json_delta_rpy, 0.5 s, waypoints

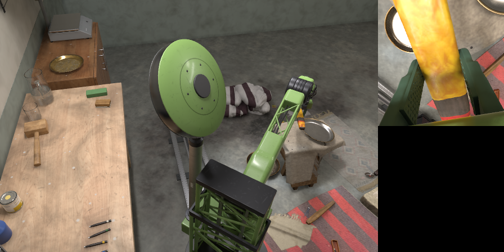R 1088 -5 546, -1 -1 -100, 42 -91 0, 44. Base. Camera -735 -203 2013, 61 39 -69, 54 -84 0

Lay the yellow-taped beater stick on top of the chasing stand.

{"arm": {"position": {"x": 12.1, "y": 1.5, "z": -152.9}, "rotation": {"roll": 0.3, "pitch": 0.0, "yaw": 19.1}, "grip": 0.32}, "base": {"forward": 0.1, "left": 0.0, "turn_left": 0.0}}
